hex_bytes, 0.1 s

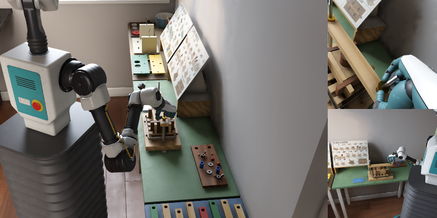R 32 1014 1386, -8 99 14, 81 -2 59, 10, tips 17 29 106, 17 64 109, 6 45 63, -10 43 56, -22 42 51. Base. Camera 1195, 2 57 82, 100 -3 0

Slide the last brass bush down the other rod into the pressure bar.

800800800800800800FFF800800800800800800800800800800800800800800800800800800
